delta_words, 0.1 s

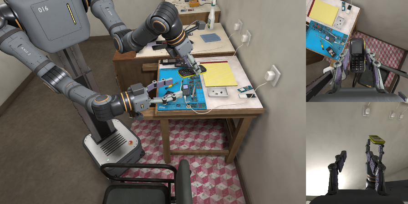R 28 390 452, 94 4 34, -34 0 94, 62. L 114 394 574, 44 88 17, 35 1 -94, 45. Camera 817, -7 70 71, 100 10 0

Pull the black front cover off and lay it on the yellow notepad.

R right 0 tipaway 0 L left 19 up 49 near 44 tipleft 1 close 8
